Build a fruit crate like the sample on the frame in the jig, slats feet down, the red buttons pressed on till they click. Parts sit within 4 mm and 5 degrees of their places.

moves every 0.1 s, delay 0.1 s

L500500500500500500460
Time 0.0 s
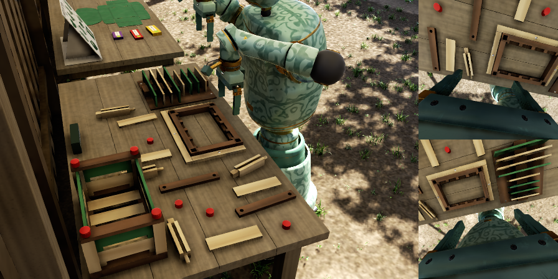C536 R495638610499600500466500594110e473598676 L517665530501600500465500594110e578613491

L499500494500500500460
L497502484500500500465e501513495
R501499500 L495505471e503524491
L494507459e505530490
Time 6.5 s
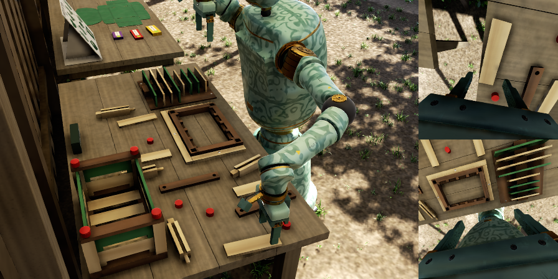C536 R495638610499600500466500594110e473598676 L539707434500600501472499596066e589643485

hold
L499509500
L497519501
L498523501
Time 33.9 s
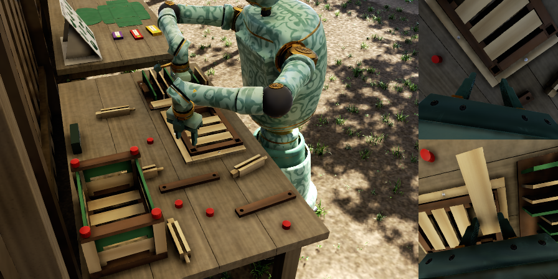C536 R472698594499600500462500593041e459634665 L482700531503597523587509451054e547637491

R548512503500501499500
R541516502
R527518502500501499500 L500499500
R513517501
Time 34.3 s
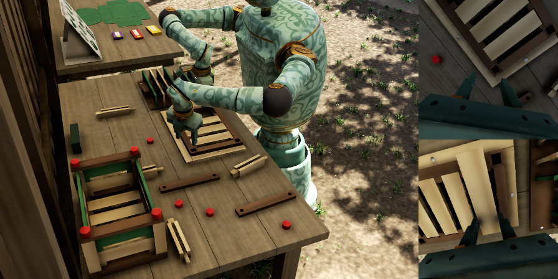C536 R495704595499600500463500593041e460638658 L482700531503597523586509451054e547638491

R505513500
R502508500
hold
R500500500
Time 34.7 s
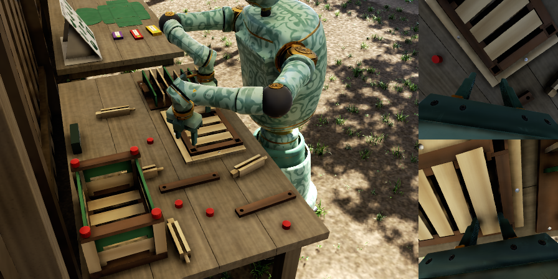C536 R497709595500600500464500593041e460642657 L481700531503597523586509451054e547638491

hold
hold
R502501501501501498500
R504502501502502496500
R503503501502502496500
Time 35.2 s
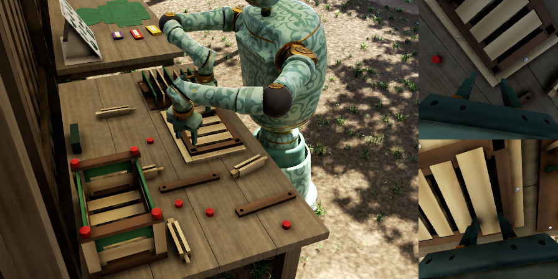C536 R497709595502600501465500594041e460643657 L482700531503597523586509451054e547638491

R501504500501501496500
R498504499
R497503499500500500500
R498503499499500503500
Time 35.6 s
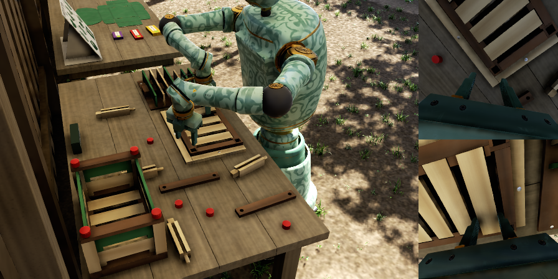C536 R497711595506600502466500594041e460645657 L481700531503597523586509451054e547638491

R499505500498500504500
R501506501498500504500
R502507501499500504500
hold
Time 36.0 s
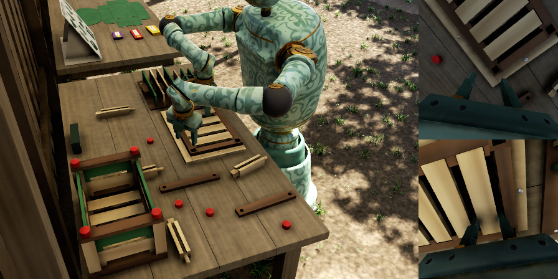C536 R496713595502600500466500594041e460646657 L481700531503597523586509451054e547638491

R501501500
hold
hold
R501501501500500500510
R501501501500500500507
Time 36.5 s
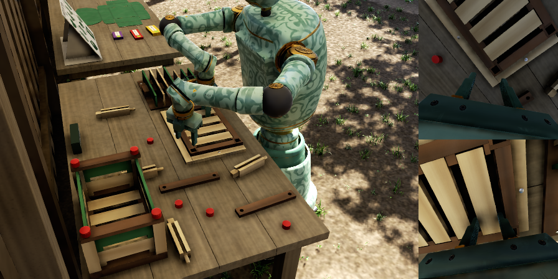C536 R497714595500600500466500594041e460646656 L482700531503597523586509451054e547638491

hold
hold
R500494500
R500486500
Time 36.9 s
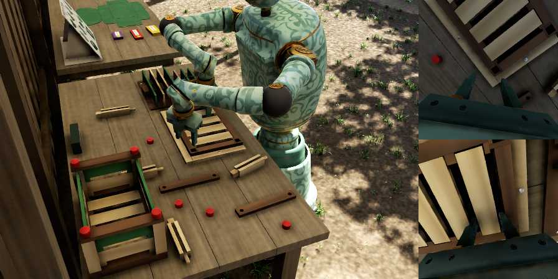C536 R497714595500600500466500594048e460646656 L482700531503597523586509451054e547638491

R496477498500500502506
R490471494499499504500
R479472486497499507500
R466480478496500510500e503483495
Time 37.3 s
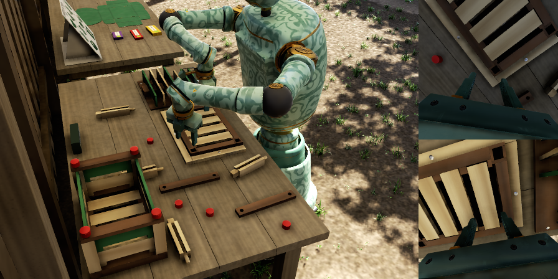C536 R493704593496600498465500594054e460639656 L482700531503597523586509451054e547638491

R458488473496500512500e504488491
R455493470495499513500e505490489
R456495470495499513500e505494488
R456497472495500513500
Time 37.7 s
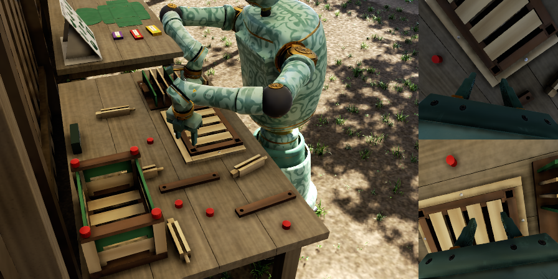C536 R475699581478597492465500594054e462633653 L481700531503597523586509451054e547637491

R463499476496500511500
R473499482497499507500
R484499489
R493499496
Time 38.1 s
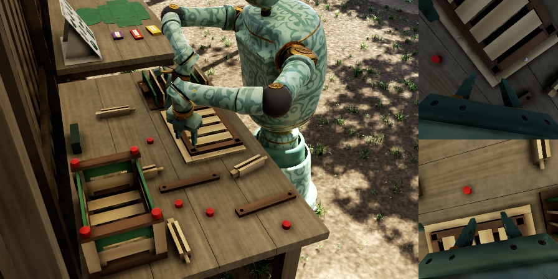C536 R462698573467594488464499593054e464632648 L481700531503597523586509451054e547637491

hold
hold
R501500500
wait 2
R501500500
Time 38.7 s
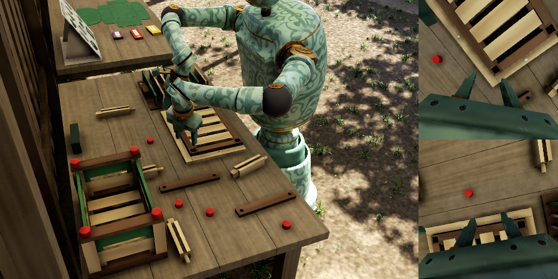C536 R460698571466593487464500593054e464632648 L481700531503597523586509451054e547637491

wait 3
B500503500
B502512500
B504525500
B505537499
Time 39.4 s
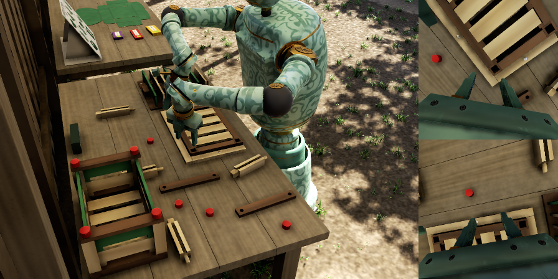C536 R460698570466593487464500593054e464633646 L482699529503597522586509451054e547637489

B506546499
B508553499
B509557499
B509558499
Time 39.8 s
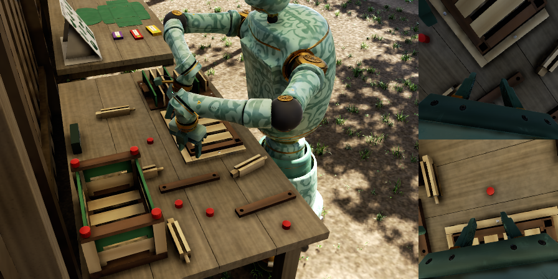C536 R464698551466593487464500593054e468633627 L486700510503597523586509450054e551637470

B508555499
B507549499
B505540500
B504529500
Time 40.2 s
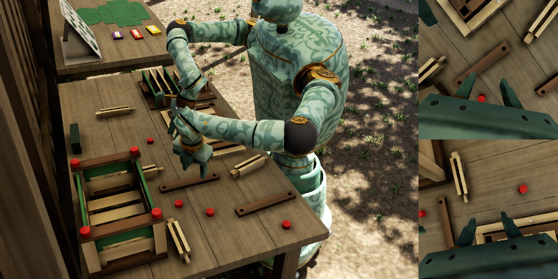C536 R469698527466593488464499593054e473633604 L490700486503597523586509450054e555637447

B502516500
hold
hold
hold
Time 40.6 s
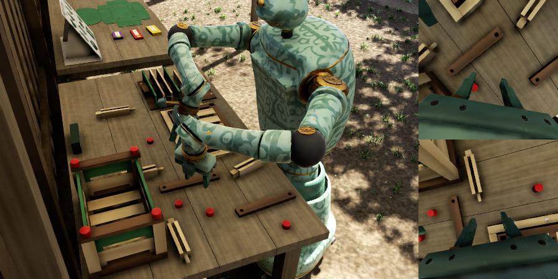C536 R471699519466593488464499593054e475633596 L492700478503597523586509450054e557637439

hold
hold
hold
hold
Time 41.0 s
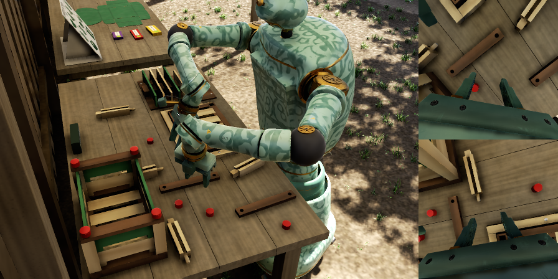C536 R471698520466593487464500593054e475633596 L492700479503597523586509450054e557637439

R495496495500500501500
R489493489499500502500
R482490483498500504500
R477490480498499505500
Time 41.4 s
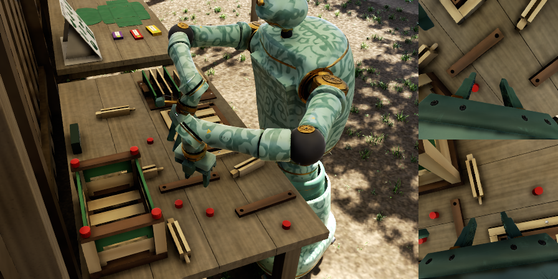C536 R468697517465593487464499593054e476632595 L492700479503597523586509450054e557637439

R477495481498499505500
R480502484498500504500
R487508490
R492510496
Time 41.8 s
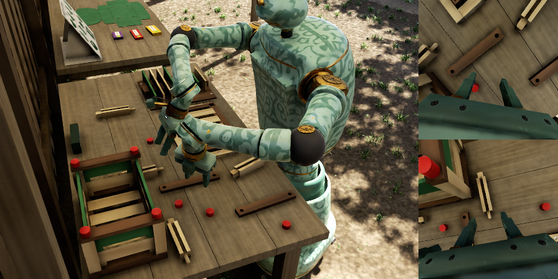C536 R459695510459590485464499593054e478633589 L492700479503597523586509450054e557637439

R496508499
R498505500
R499502500
R500500500
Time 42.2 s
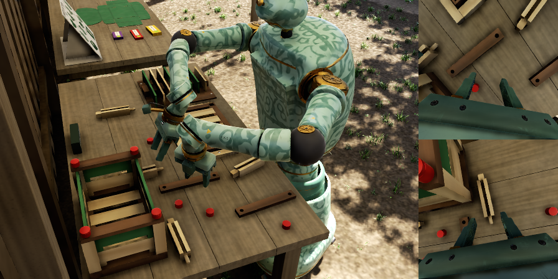C536 R456699508458590484464500593054e478636588 L492700479503597523586509450054e557637439

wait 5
R500498500
hold
hold
hold
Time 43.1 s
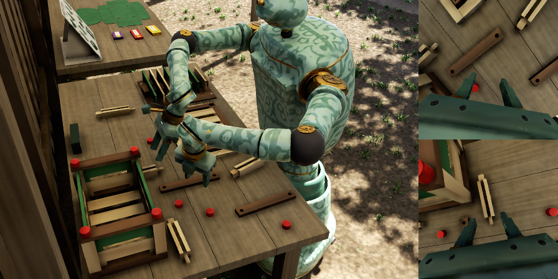C536 R456699508458589484464500593054e478636588 L492700479503597523586509450054e557637439

R498507499 L501498491500499500500
R494514498 L501496481501496500500
R490521496 L501494472503491500500
R489525495500499501500 L501492466504487500500
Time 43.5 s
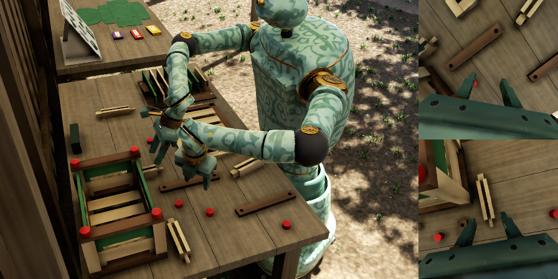C536 R454702508458590484464500593054e478638587 L492699475503597524588509452054e559638438

R489524496 L501492464505484500500
R491521497 L501492464505483500500
R493517497 L501492463505482500500
R495512498 L500491463505483501500
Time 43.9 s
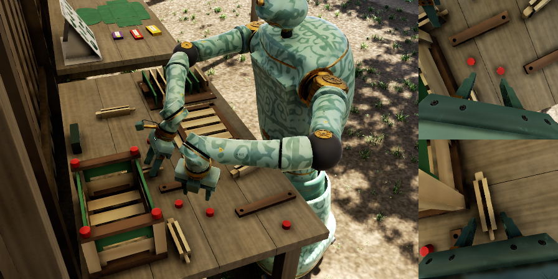C536 R449713506458589484463499593054e480645584 L492695458496595531597512477054e566638436

R496508499 L500492463505483502500
R497505500 L500493464505483502500e510497498
R499502500 L499494464505483502500e507497499
R500500500500500500460 L498494463504482502500e505500499
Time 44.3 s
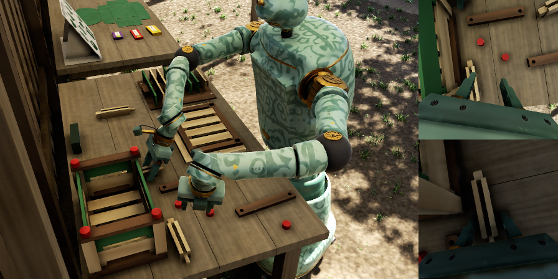C536 R448717505458589484463499593054e481648583 L491693443487592536599514501054e571639434

R501500500500500500460 L498496463504483502500
R500499500500500500461 L497498463504483502500
L496504469503486502500
R501497500 L495510477502490502500
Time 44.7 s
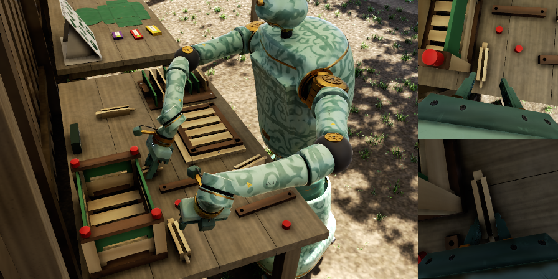C536 R447717505458589484463499593029e481649583 L490691425473589537594516530054e571639434

R501489500 L494514489501494501500
R502478501500500499500 L494514499
R510468506502500494500e496483506 L496511504
R519464510504500489500 L498507504
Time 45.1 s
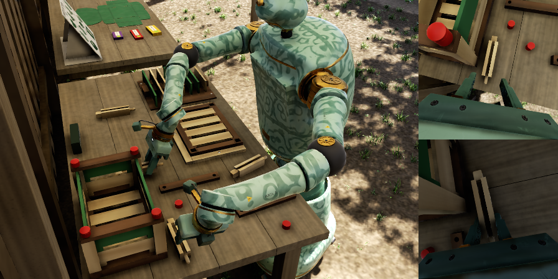C536 R448710505459590484463499593029e480645583 L487697421470588537591516537054e568642435

R525467513506500485500
R529473515507500483500
R532477517507500481500
R534479518508500481500
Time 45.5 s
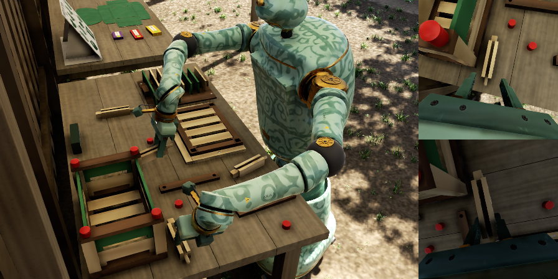C536 R457699510476597491463500593029e479637586 L487699422470588536591516537054e568643435

R535481518508500481500
R536482518508500481500
R536483519507500481500
R535484519507500481500
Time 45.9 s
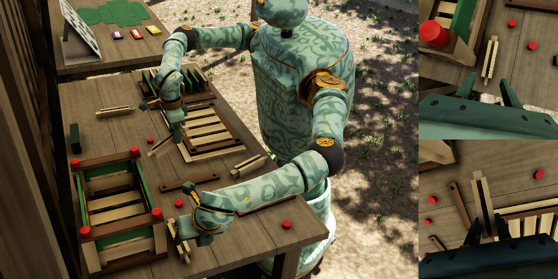C536 R472691517504600502464499593029e479632588 L487699422470588536591516537054e568643435

R536484520508500481500
R537484520508500481500
R537484520508500481500
R536486520508500481500
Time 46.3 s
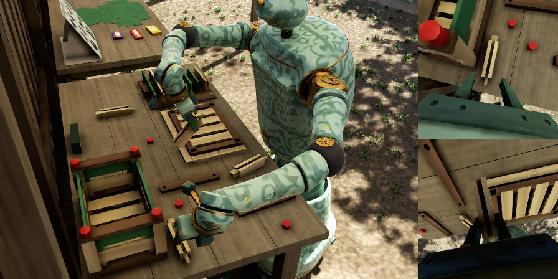C536 R489683526534593513464500593029e478630591 L487699422470588536591516537054e568643435

R536487520507500481500
R537487520507500481500
R537488521508500481500e494520508
R536489520508499481500
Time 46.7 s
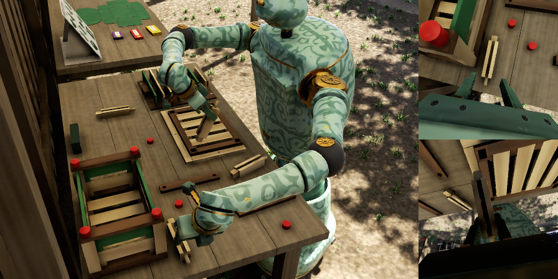C536 R505678534557579522464500593029e475634594 L487699422470588536591516537054e568643435

R537492520508500480500
R536495520507500481500
R535503520507500482500
R532511518506500485500
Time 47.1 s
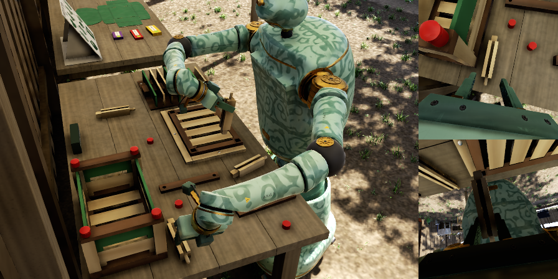C536 R519676542575560529464500593029e473645598 L487699422470588536591516537054e568643435

R522517512504500490500
R510519505502500495500
R503515502
R501510501
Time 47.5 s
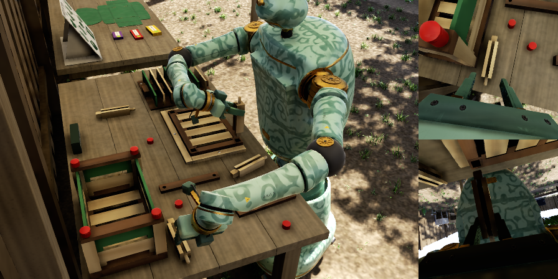C536 R528683547583545532464499593029e473657601 L487699422470588536591516537054e568643435

hold
R500501500
hold
hold
R501501500500501500500
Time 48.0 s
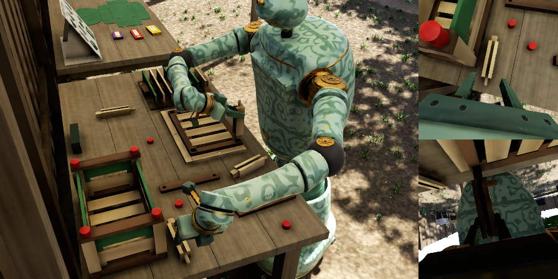C536 R528685547583545532464499593029e474658601 L487699422470588536591516537054e568643435

R501503500501502500500
R501505500
R501506500
R501506500
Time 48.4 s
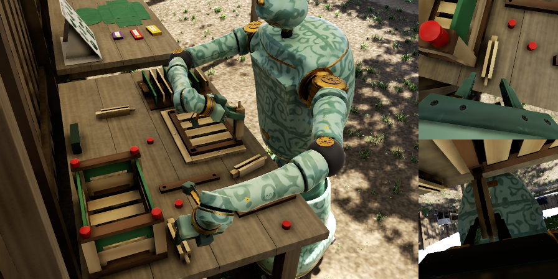C536 R528687547584545531466499594029e474659602 L487699422470588536591516537054e568643435

R500506500
R500506501
R501505501
hold
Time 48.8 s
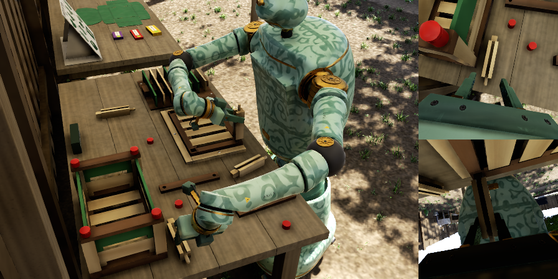C536 R528689547584545531466499594029e474661601 L487699422470588536591516537054e568643435

hold
hold
R500504500 L502491499
R500507500 L503484498
R501507501 L504487497
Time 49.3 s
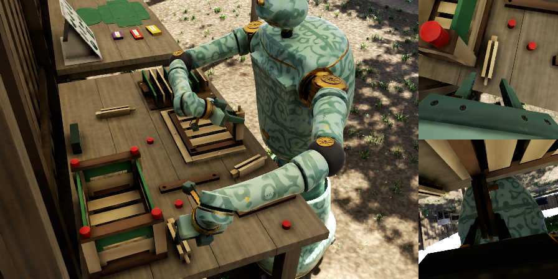C536 R528691547584545531466499594029e474661601 L487697422470588536591516537054e568642435

R501506501500500501517 L504496497
R501504500 L501505500
R500501500500500500500 L498511503
L496510504
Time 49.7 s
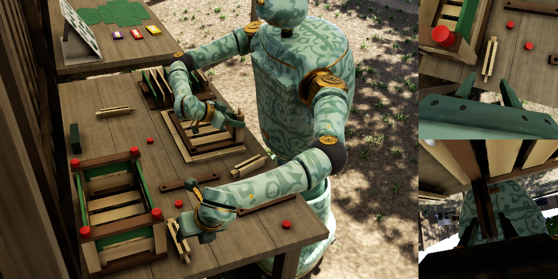C536 R529693547583546531466498594046e474662601 L488695421469588536591516537054e569642434

R499499500 L497506503
R493495497 L499502502
R484490494500500500508
R474485492
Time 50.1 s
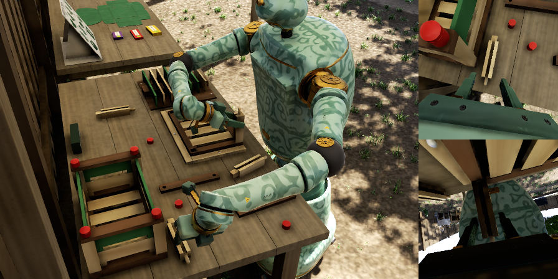C536 R527692546583545531466499594046e474662601 L487699422470588536591516537054e568643435

R466484494499500501500
R461488504497501506500
R458494515496501512500
R460499521494500516500
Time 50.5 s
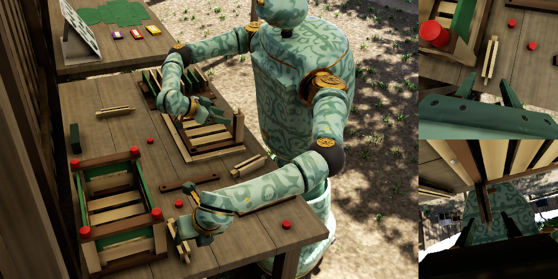C536 R513687545582549530466499594054e473652600 L487699422469588536591516537054e568643435

R463501523494500518500
R466502523494500518500
R466502523494500518500
R465502523493500519500
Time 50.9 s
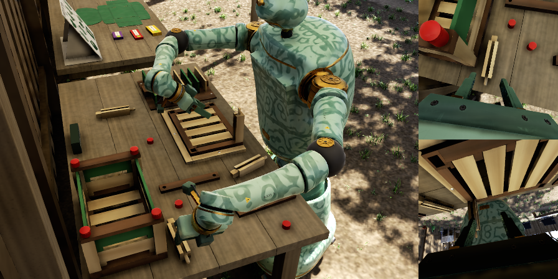C536 R498687553570567525467499594054e470642612 L487699422469588536591516537054e568643435

R466502524494501519500
R466502524494501518500
R466502524494500518500
R466502524494500519500
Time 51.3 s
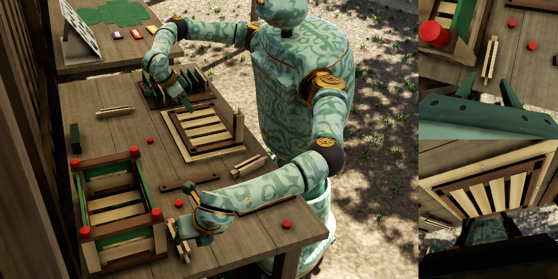C536 R482688563548586517468499595054e469635627 L487699422469588536591516537054e568643435

R466502525494501519500
R465501525494501518500
R465502525494500518500
R465502524494500518500
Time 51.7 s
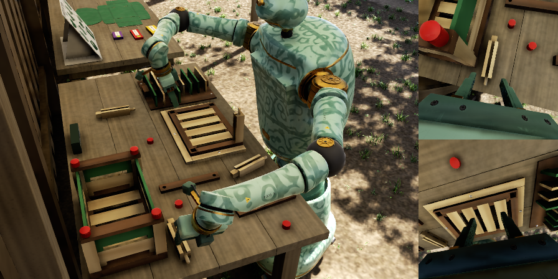C536 R465689575520598507469500595054e472632642 L487698422469588536591516537054e568643435

R466502524494501519500
R465501525495501519500
R465501525495501518500
R465502524494501518500
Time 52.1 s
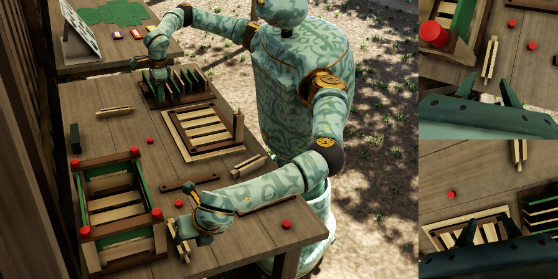C536 R450690586493600498469499595054e476633656 L487698422469588536591516537054e568643435

R465503524494501519500
R465503524494501519500
R464504523495500518500
R463508522495500516500
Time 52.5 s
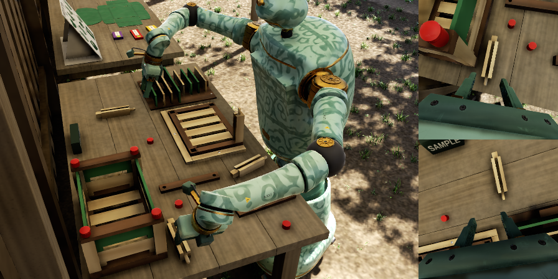C536 R435691596466593490470500595054e483637668 L487698422469588536591516537054e568643435

R463512520496501513500
R472515512498501507500
R483515504499500503500
R491512499 L501500500
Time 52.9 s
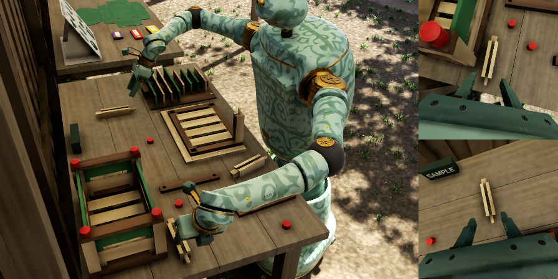C536 R420696604450585485470500596054e486642673 L487698422470588536591516537054e568643435

R495508499
hold
hold
hold
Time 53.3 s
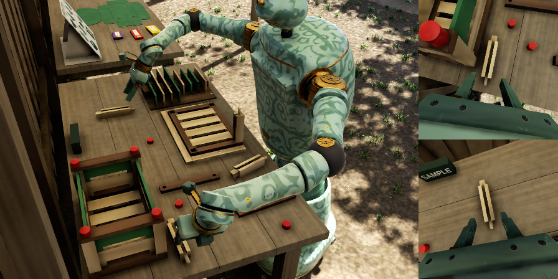C536 R417700604449585484470500595054e485644672 L487699422469588536591516537054e568643435

R498506498 L498506504
R494514497 L494513508
R490522496 L491520510
R487525496 L491524512500500501500
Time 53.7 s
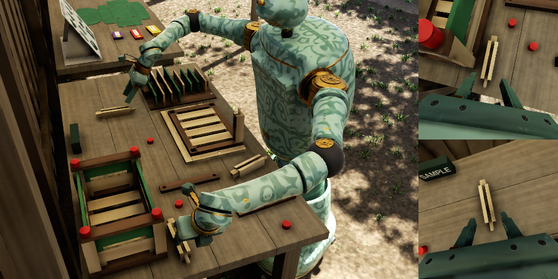C536 R416703603449585484470500595054e484645671 L486701424470588536591516537054e567644435

R488523496 L492524511e494506502
R490519496 L493520509
R491515498 L494515507
R493512498500500500500 L496513506
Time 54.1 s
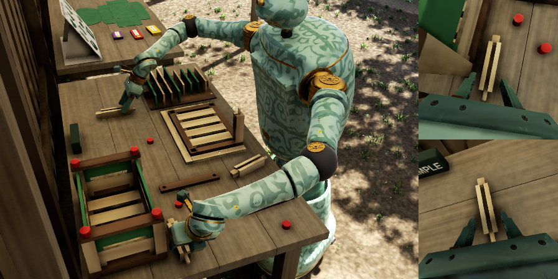C536 R411713601449585485470500595054e481649666 L482711428469588537591517537054e564647436

R495507499 L498509504
R498504499 L499505502
R499502500
hold
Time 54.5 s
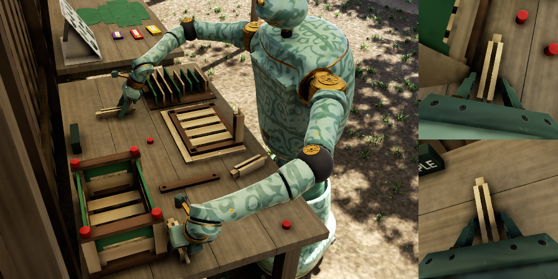C536 R408717601449585485470500595054e480651664 L481716430469588537591517537054e563649436

hold
hold
R501499500500500500460 L500501501500500500460
R500499500500500500460 L500501501500500500460
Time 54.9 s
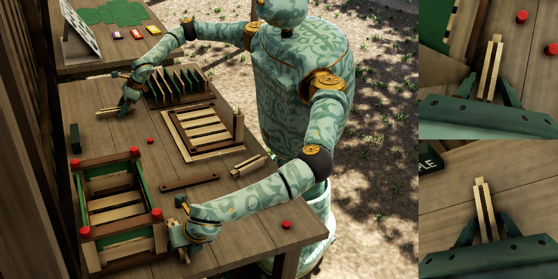C536 R408717601449585485470499595054e480652664 L481716430469588537591517537054e563649436

R500499500500500500460 L500501501500500500460
R500499500500500500471 L501502500500500500490
L500504500500500500490
L500504500500500500490
L500504500500500500490
hold
R500495499 L500499500
